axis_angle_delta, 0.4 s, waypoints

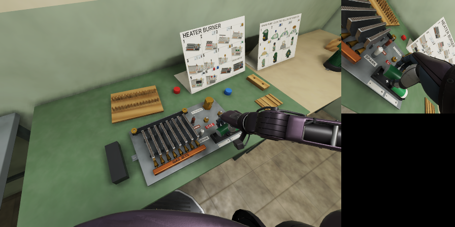R 395 -192 81, 7 -12 -99, 86 51 0, 28, tips 11 21 105, 21 61 106, 3 62 105, -8 34 56, -18 33 50. Base. Camera 124 2 533, 59 4 -80, 6 -100 0

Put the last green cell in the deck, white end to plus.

position: 0.0 0.0 -1.4; rotation: 0.04 -0.46 -0.89 0.7; gripper: 1.3; thumb: 0.1 1.5 -0.4; index: -0.1 -0.7 -0.1; middle: 0.0 -0.7 -0.2; ring: 0.0 0.0 0.0; little: 0.1 0.0 -0.1
base: 0.0 0.0 0.0
